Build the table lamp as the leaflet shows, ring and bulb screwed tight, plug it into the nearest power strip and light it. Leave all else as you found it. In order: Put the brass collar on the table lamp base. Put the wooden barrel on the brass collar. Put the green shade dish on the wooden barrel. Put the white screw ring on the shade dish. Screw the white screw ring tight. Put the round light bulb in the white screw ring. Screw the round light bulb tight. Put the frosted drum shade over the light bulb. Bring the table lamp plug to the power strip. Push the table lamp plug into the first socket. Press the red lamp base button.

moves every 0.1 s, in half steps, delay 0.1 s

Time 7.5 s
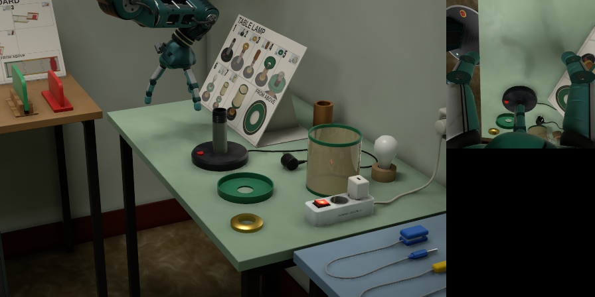C524 R467673731500600500599500514148t500416653i573542653m427542653e436597693

hold
B505500500
B518500500
B531500500
B535500500
B528500500
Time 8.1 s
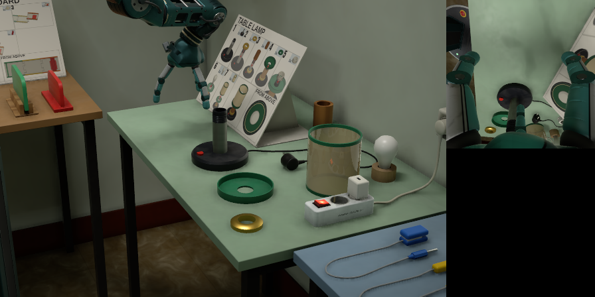C524 R477673733500600500599500515148t500416653i573542653m427542653e447597694

B514500500
hold
hold
hold
hold
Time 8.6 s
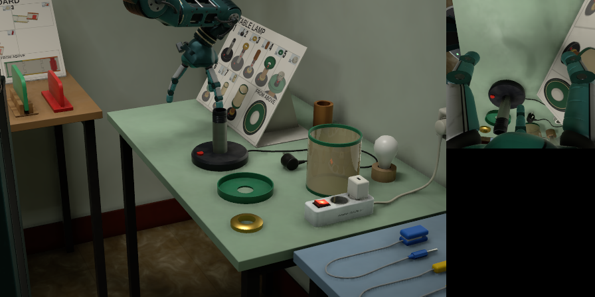C524 R480672733501600500599499515148t500416653i573542653m427542653e450597695

hold
hold
hold
hold
hold
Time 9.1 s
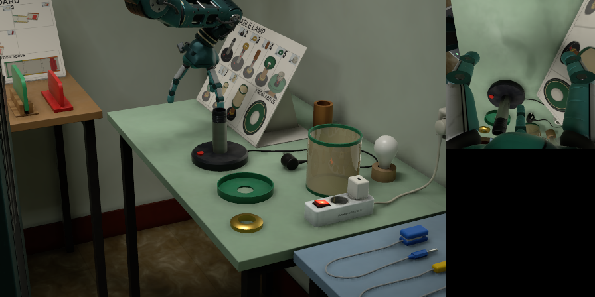C524 R481673733500600500599500514148t500416653i573542653m427542653e450597695

R528494497504492486500t500503500i498499500m502499500
R566490492507484471500t500508500i493496500m507496500
R592484482507478462500t500512500i490494500m510494500
R601476472507474455500t500510500i490495500m510495500
R598470458506468454500t500508500i491495500m509495500
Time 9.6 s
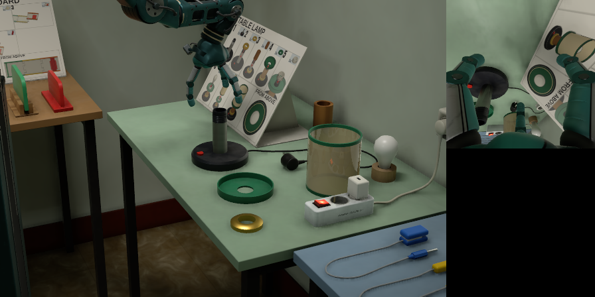C524 R500669730526596508592473529128t500427653i563536653m437536653e449600690

R592470445502464456500t500505500i491495500m509495500
R582474427497460460500t500505500i491495500m509495500
R570482412491458466500t500506500i491495500m509495500
R553494398487456475500t500507500i497498500m503498500
R532504390482454484500t500508500i496498500m504498500
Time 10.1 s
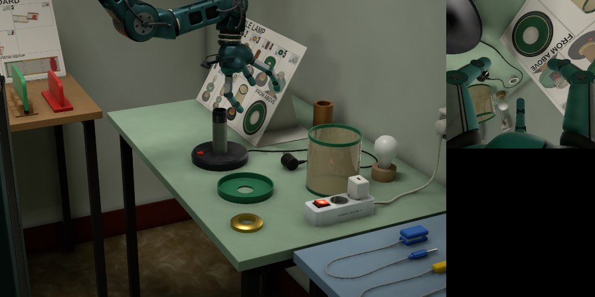C524 R520663712550584520564449557105t500436653i551530653m449530653e445607680

R511514386480456494500t500499500i496498500m504498500
R498524387478458505500t500511500i480488498m520488498
R488532388476462511500t500501500i499500500m501500500
R481538391478464517500t500503500i500500499m500500499
R480538393480466520500i509505500m491505500
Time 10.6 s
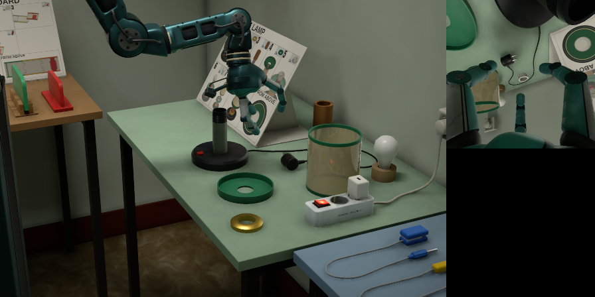C524 R520670678537590522533466588088t500443653i544525653m456525653e441612665

R478538393482468524500i505503500m495503500
R479538394482470524500
R483536392483472523500
R486534392485474519500
R489532391486474515500
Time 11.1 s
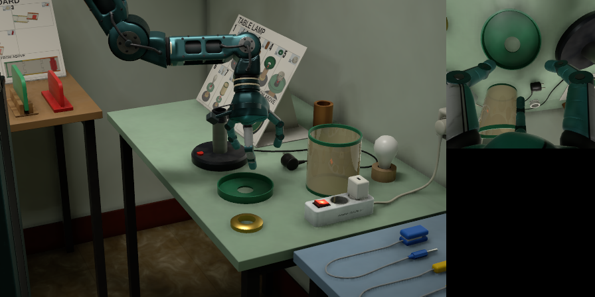C524 R514681648511598515511484598096t500443653i548528653m452528653e445611656

R489532391485474512500
R490530389487474509500
R487532390487472506500
R485532393486472503500
R487528409488474500500
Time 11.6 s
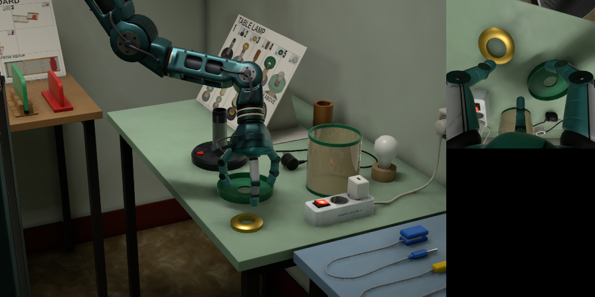C524 R510690617500600504486496599096t500443653i548528653m452528653e448609646

R487524430491478499500
R491514461494488498500
hold
hold
hold
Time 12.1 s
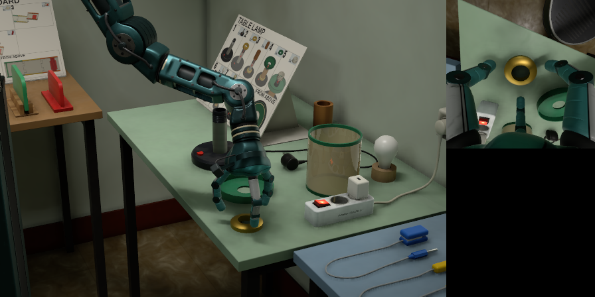C524 R508693607500600500476500597096t500443653i548528653m452528653e447609643

hold
hold
R501514498t500504500i496498500m504498500
R499528497
R499530497t500504500i496498500m504498500
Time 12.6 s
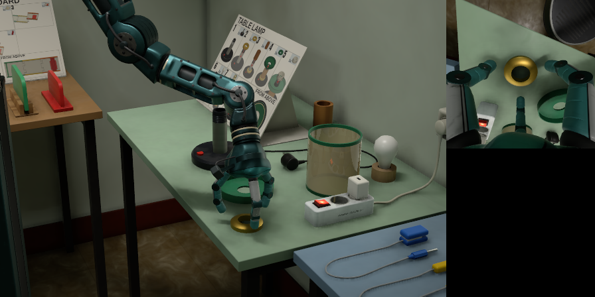C524 R508696607500600500476500597091t500446653i546527653m454527653e449607642

R501524498t500499500i499500500m501500500
R502518501t500509499i488493499m512493499
R500512500t500502500i499499500m501499500
R500506500t500508499i491495499m509495499
Rt500498500i504502500m496503500
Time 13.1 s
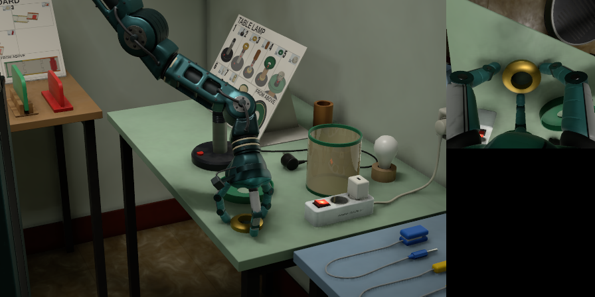C524 R509700607500600500476500597077t500451653i540523652m460523652e454604640

Ri505503501m495503501
Ri506504501m493504501
R497504501500500500500t500503500i500500501m501500501
Rt500509500i493496500m508496500
R496506502t500512500i490494500m510494500
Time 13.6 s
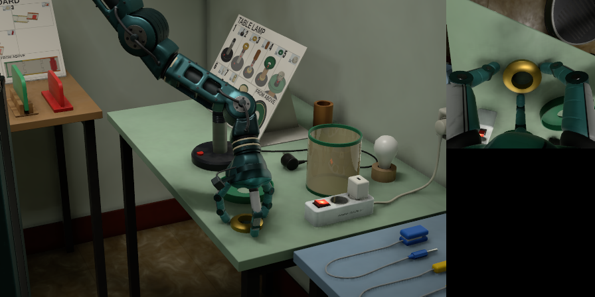C524 R509700607500600500476500597078t500454653i541524652m459524653e453604640

Rt500507500i493496500m507496500
Rt500503499i494496499m505497499
Rt500507498i489494498m509495498
Rt500511497i484491496m515492496
hold
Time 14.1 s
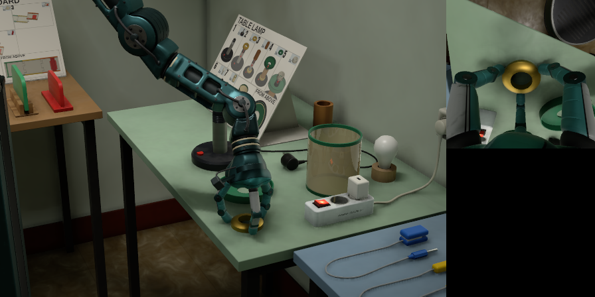C524 R509700607500600500476500597067t500460652i537521652m464521652e454604640

R498504499
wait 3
R498484515500496500500
R497466531500490500500
R492454554500482500500
R487448577500476500500
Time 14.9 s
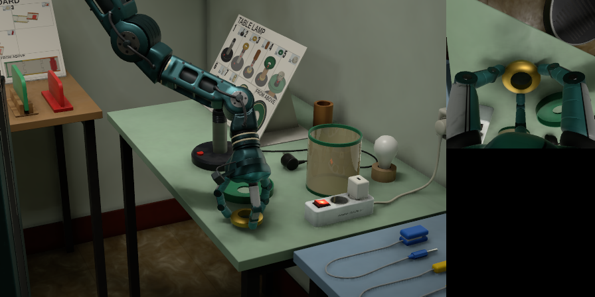C524 R509695611500600500471500596066t500460652i536521652m464521652e443611646

R484450589500470500500
R484452592500468500500
R484454592502468501500
R487456591502466501500
R487456591502466501500
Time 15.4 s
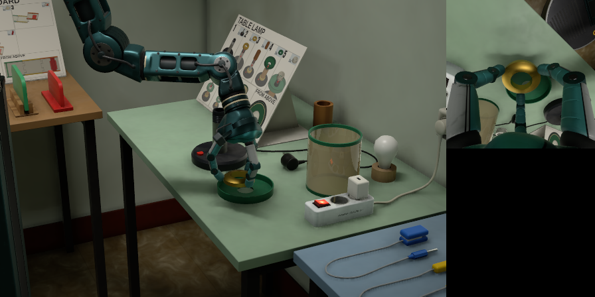C524 R504682636500600500445500584066t500460652i536521652m464521652e428618655

R485454590502466501500
R485454590502464501500
R486456589502464501500
R486458589502466501500
R488458587502466501500
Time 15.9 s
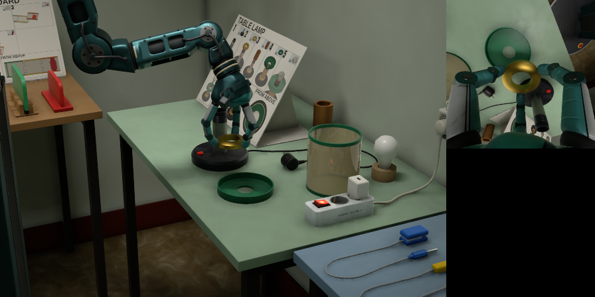C524 R500670660500600500421500561066t500460652i536521652m464521652e422619660

R487460584502464501500
R487464584502464501500
R486474586500466500500
R486486586500466500500
R489498573502470501500
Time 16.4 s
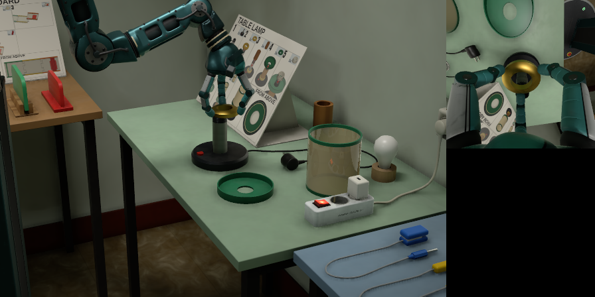C524 R497660684500600499405500532066t500460652i536521652m464521652e421619664

R491508558502478501500
R495508535502486501500
hold
hold
R500500500
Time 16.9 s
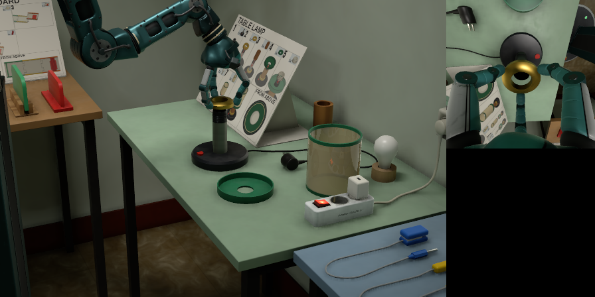C524 R495661694500600500402500517066t500460652i536521652m464521652e422619666

hold
R500508500
R498516499503500499500
R497522498
R498524499
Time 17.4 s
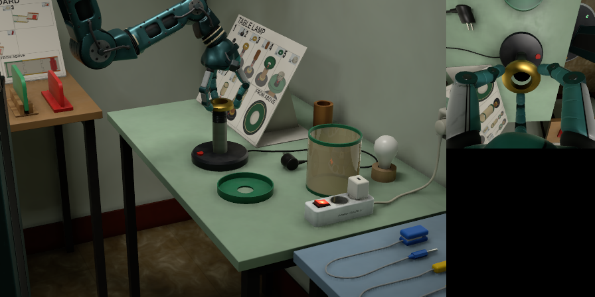C524 R495664695500600501402500517066t500460652i536521652m464521652e421619665

R500532500
R500544500
R500558500
R500570500
R500574500
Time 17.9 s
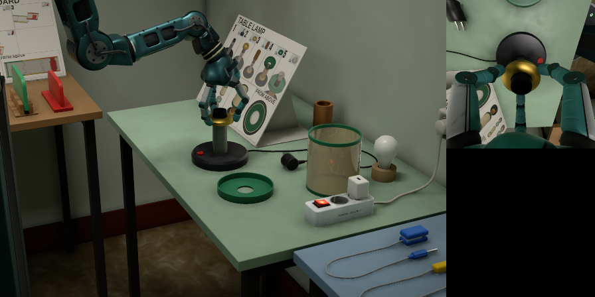C524 R495676694500600501402499517066t500460652i536521652m464521652e420619665

R500572500
R500554500
R500534500
R500516500
hold
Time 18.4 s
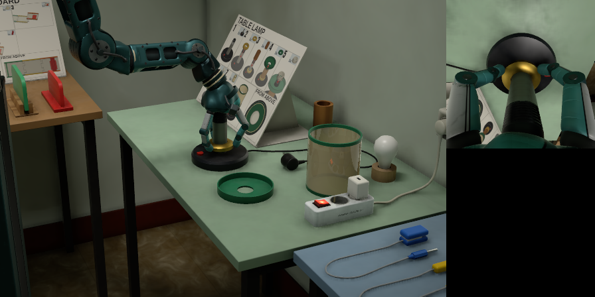C524 R495691694500600501402499517066t500460652i536521652m464521652e421619665

R500500500
hold
Rt500508498i488492497m511493497
Rt500503499i495497499m505497499
R500498500t500499500i501500500m499500500
R500496500t500499500
R500494500t500498500i501501500m499501500
R501480498508510503500t500498500i502501500m498501500
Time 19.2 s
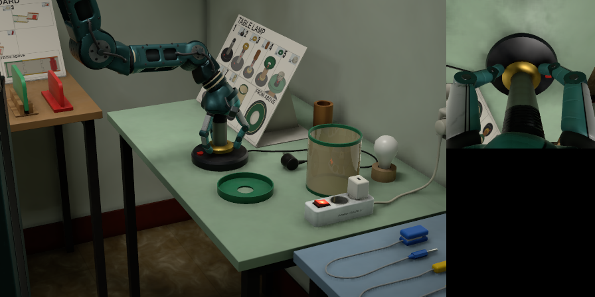C524 R495691694500600501402500517069t500459652i538522652m463521652e421619665

R499460497520524506500t500493500i505503500m495503500
R500442496531536508500t500492500i505503500m494503500
R500432496537542509500
R500432496540546511500
R500436496540548511500
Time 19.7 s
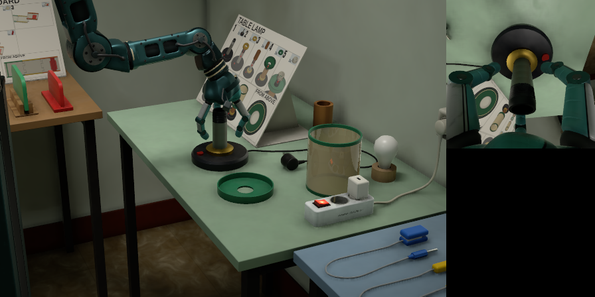C524 R495677694498596527411486543082t500450652i543525652m458525652e419620661

R501440498539550513500
R501444498538550515500
R502450497538550515500
R504454498537550516500
R506460499537548516500
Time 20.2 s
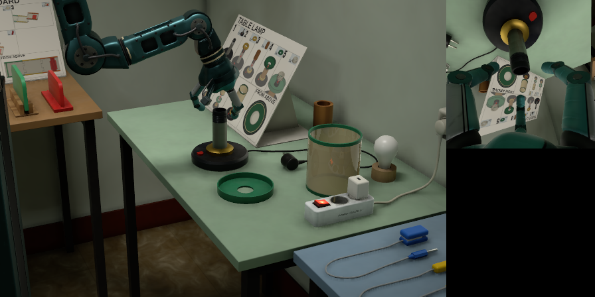C524 R495661695509580559443455569083t500450652i543525652m457525652e417620659

R507464500536550518500
R507468500535550520500
R509472501533550519500
R508478503532550520500
R508484503534550521500
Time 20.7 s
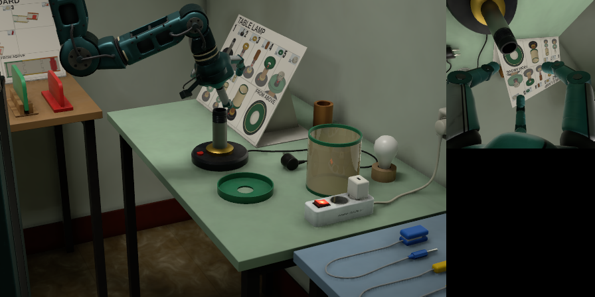C524 R498651695530560574487426566083t500450652i543525652m457525652e415620657

R511488502533550523500
R512490503532550525500
R512494503531550527500
R512498503532550528500
R514500504531548529500
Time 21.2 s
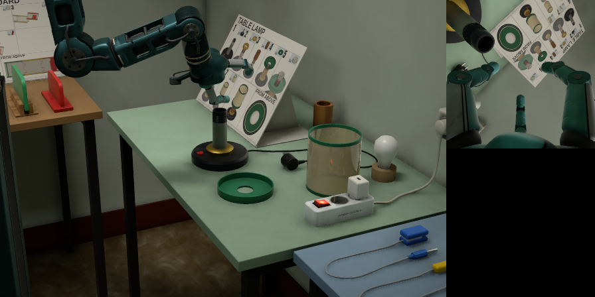C524 R502648696553548570532412536083t500450652i543525652m457525652e413621657

R514500504530548531500
R517500504529548533500
R517502504528546534500
R516502505527544536500
R516502505526544538500
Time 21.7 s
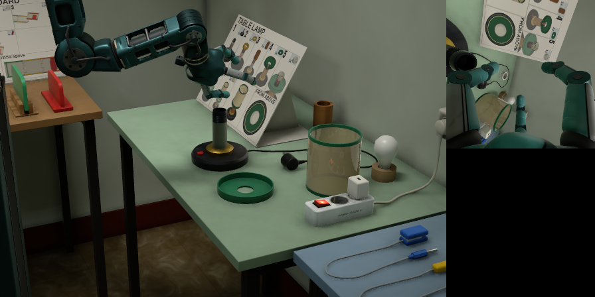C524 R506649697567549556564424489083t500450652i543525652m457525652e415620657

R517500504527544539500
R517502504528542542500
R518502502527540543500
R518502502526538545500
R515502502525536547500
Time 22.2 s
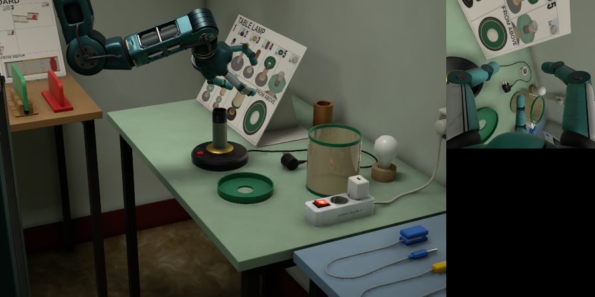C524 R511649697565563543574461445083t500450652i543525652m457525652e423619658

R515502502524534548500
R513502501524532548500
R513502501524530551500
R512502500523528553500
R510502499523524553500
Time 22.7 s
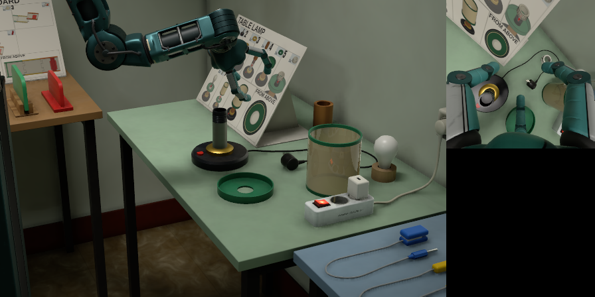C524 R514651698543580542560509420083t500450652i543525652m457525652e435615657

R508502498519520548500
R506500499516514538500
R502500501509508523500
R500500500
hold
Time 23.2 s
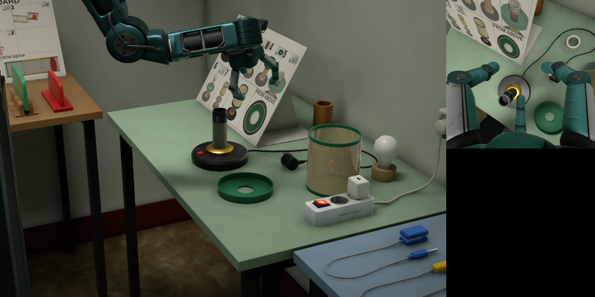C524 R515651698521585549540539417083t500450652i543525652m457525652e444612656

hold
B502500500
R500500500 B510500500
B523500500
R506502502499500502500 B536500500
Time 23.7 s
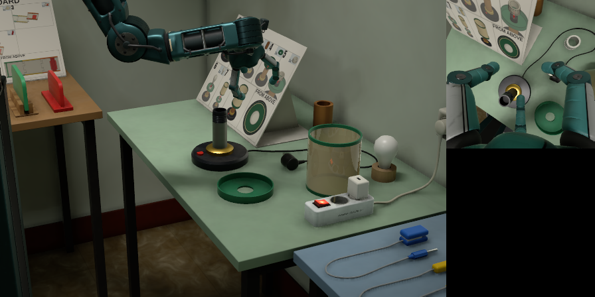C524 R516650698522584549540538417083t500450652i543525652m457525652e445612656

R511506502 B547500500
B555500500
B560500500
B561500500
B559500500
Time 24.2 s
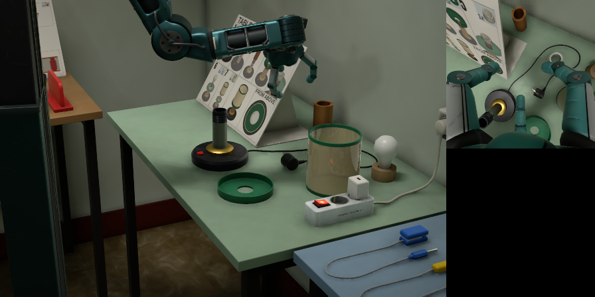C524 R546651703521585549540538416083t500450652i543525652m457525652e478612661

B554500500
B546500500
B536500501
B524500501
B510500500
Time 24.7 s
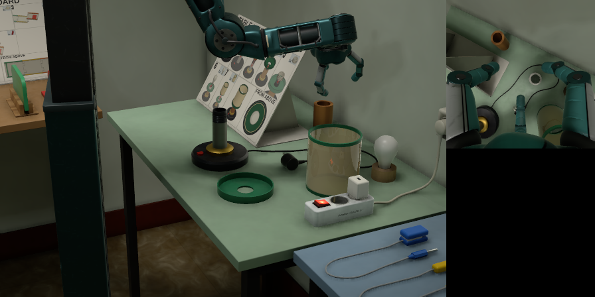C524 R572651707521585549540538416083t500450652i543525652m457525652e500612664

hold
hold
hold
hold
hold
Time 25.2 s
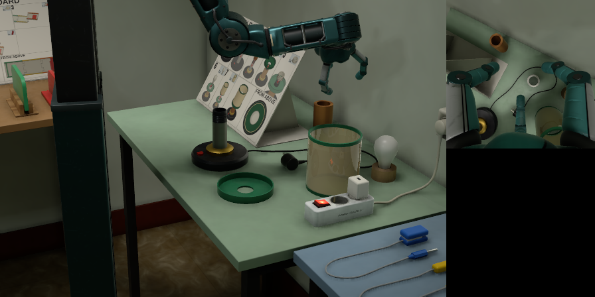C524 R571650706521585549540538416083t500450652i543525652m457525652e501612664

hold
hold
hold
hold
hold
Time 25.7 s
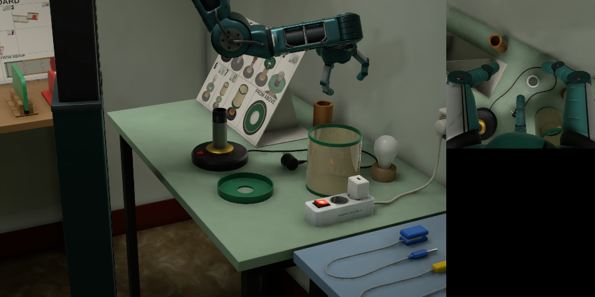C524 R572651706521585549540538416083t500450652i543525652m457525652e501612664

R502510501e500508500
R502526501e500524500
R500540500e500538500
R500548500e500542500
R500548500e500542500
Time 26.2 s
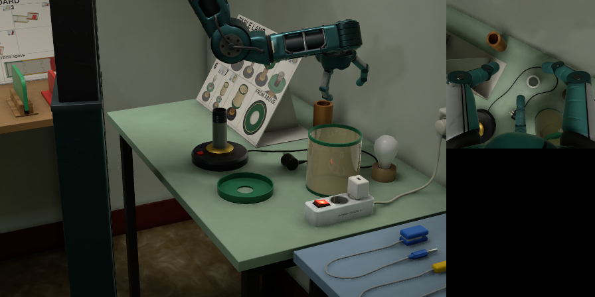C524 R572658707521585549540538416083t500450652i543525652m457525652e501619664

R500544500e500542500
R500532500e500542500
R500514500e500528500
hold
hold
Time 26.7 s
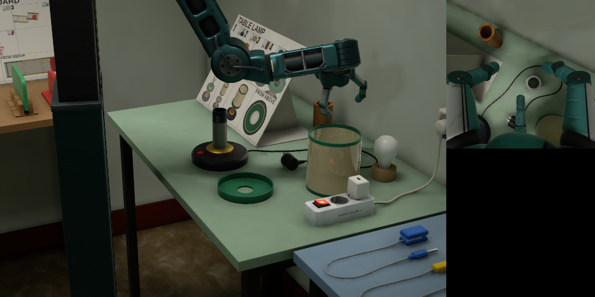C524 R572666707521585549540538416083t500450652i543525652m457525652e501627664

hold
hold
R507516523t500502500i498499500m502499500
R514530549t500503500i497498500m503498500
R519540571t500507500i492495500m508495500
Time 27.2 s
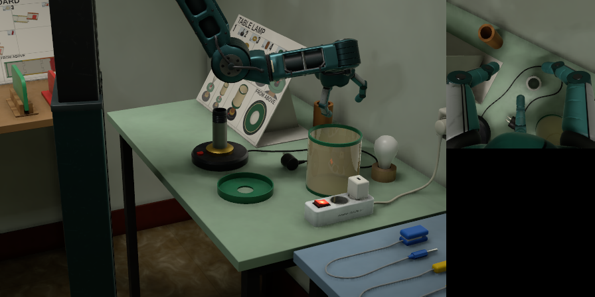C524 R573668710521585549540538416082t500450652i542525652m458524652e502626666

R519546586t500501500i498499500m502499500
R512544593i501501500m499501500
R503536592t500498500
R496524573
R493514555
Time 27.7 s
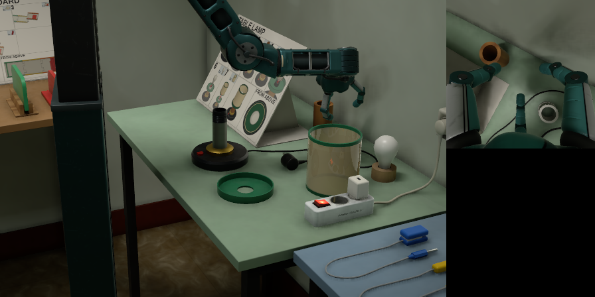C524 R576679733521585548540538416077t500453652i540523652m460523652e508621676

R491508544
R489506536
R494504520
R498502506
R500500500
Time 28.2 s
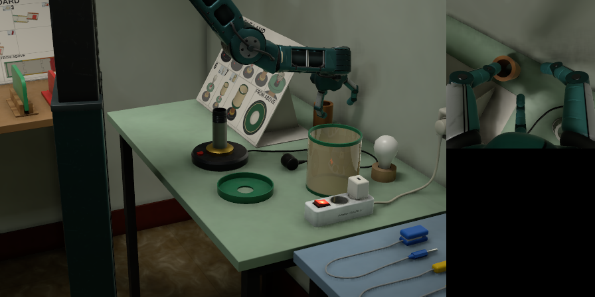C524 R574681743521585548540538416078t500453652i541524652m459524652e509621680

hold
R499500502
R493502515
R486502529502500501500
R485504535
R485508535498498499500
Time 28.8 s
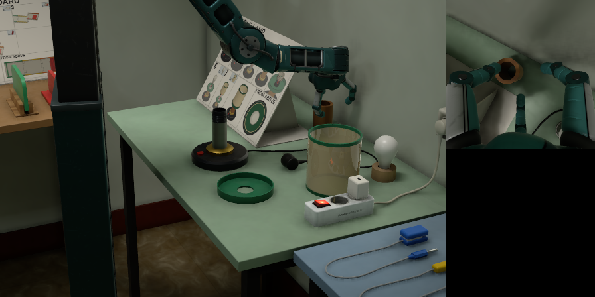C524 R572681747521585549540539417078t500453652i541524652m459524652e508621682

R488516530495498497500
R492526521493500496500
R494530513490500496500
R498530506490498496500
R499524502492498495500
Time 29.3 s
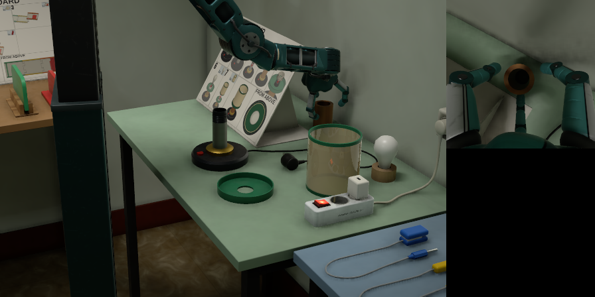C524 R569688753523587544541532415078t500453652i541524652m459524652e509619686

R499520502493500496500
R499512502
hold
hold
R500498500499500502500t500503500i498499500m502499500
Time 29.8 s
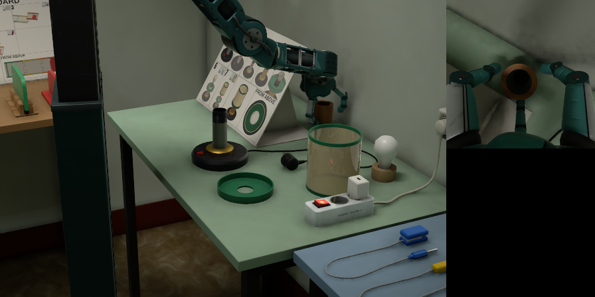C524 R569691753525588541543528414078t500453652i541524652m459524652e509618688

Rt500508500i493496500m507496500
Rt500512500i490494500m510494500
Rt500512500i490494500m510494500
Rt500511500i490494500m510494500
Rt500502499i496498499m504498499
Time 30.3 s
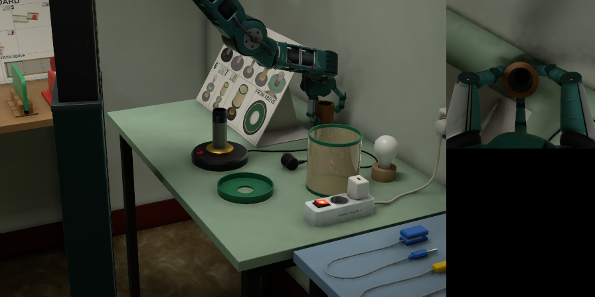C524 R569691753524588540542528414056t500465653i532518653m468518653e509618688

Rt500506498i490494497m509495497
R502496497t500512496i484491494m515491494
R504488490t500513496i484491494m515491494
R510482478m514492495
R514482466m511494496
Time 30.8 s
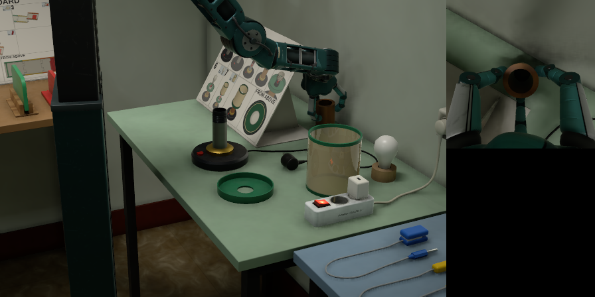C524 R570689751524588540542528414052t500466652i531518652m472516651e509619687

R518484457i484490494
R519486448i484490494
R520480432
R517472418
R506460412
